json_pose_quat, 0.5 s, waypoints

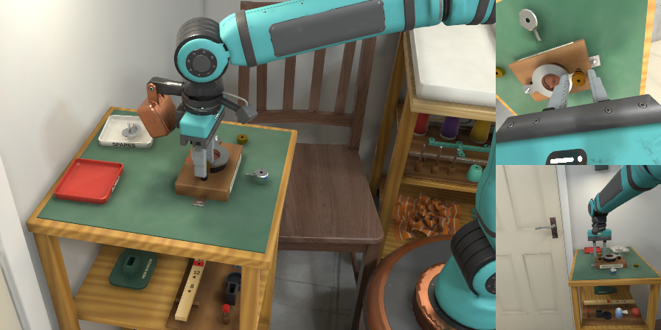R 681 61 906, 0 0 -100, 21 98 0, 33. Camera 592 865 1523, 1 -79 -61, -100 -4 3
{"arm": {"position": [0.681, 0.061, 0.906], "rotation": [0.002, -0.104, -0.995, -0.001], "gripper": 0.033}}

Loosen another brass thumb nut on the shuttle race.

{"arm": {"rotation": [0.001, -0.643, -0.766, -0.002]}}
